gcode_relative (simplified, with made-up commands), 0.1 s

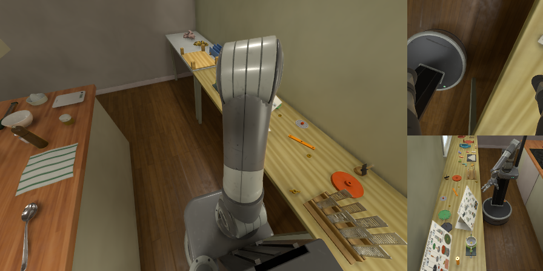R 467 -211 196, 0 0 -100, 36 -93 0, 152, tips 0 -93 176, 30 124 157, 0 91 178, -30 125 157. Base. Head -16 52. Camera 12 136 826, 60 -17 -78, -28 -96 0

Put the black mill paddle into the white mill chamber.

M100 (base) 2.2 0.0 -0.6
